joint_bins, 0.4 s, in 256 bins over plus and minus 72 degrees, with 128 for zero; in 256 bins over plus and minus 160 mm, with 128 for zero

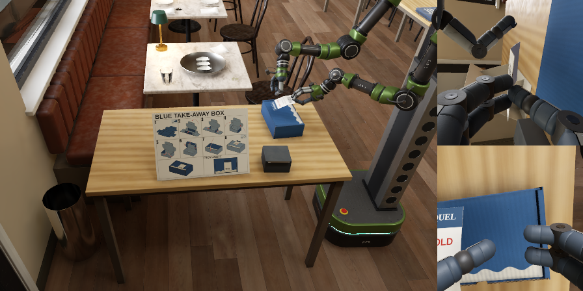R joints -4 22 75 42 -89 88, 630 -102 153, 15 5 -99, 10 -99 -4, 25, tips 0 -22 130, 12 21 131, -12 20 131. L joints -45 -2 92 -30 -68 57, 544 -21 172, 97 11 -23, -22 -2 -97, 0, tips 0 7 144, 12 -6 146, -12 -5 146. Torso joints 759. Base. Camera 1027 1527 1173, -5 -76 -65, -100 4 3

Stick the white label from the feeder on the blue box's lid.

128 128 128 128 128 128 52 128 128 128 128 128 128 128 128 128 128 128 128 128 128 128 0 128 128 128 128 128 128 128 128 128 128 138 89 134
